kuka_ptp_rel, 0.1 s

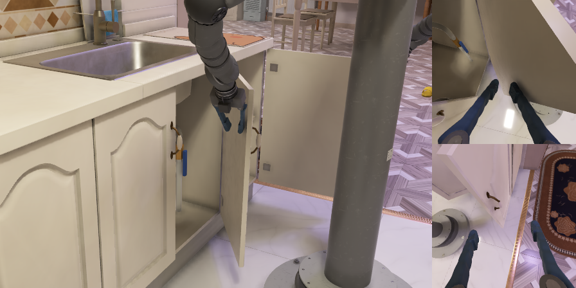R joints -22 49 20 53 121 -75 -78, 283 -667 624, 45 34 -83, 60 -80 0, 124. L joints 38 54 -93 101 60 -26 -7, 370 166 606, 19 -51 -84, -94 -34 0, 27. Camera -571 1369 1124, 60 -71 -36, -76 -65 3

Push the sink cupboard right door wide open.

L: PTP_REL {A1 -3.05, A2 -0.91, A3 2.26, A4 1.85, A5 -4.82, A6 -2.57, A7 4.75}
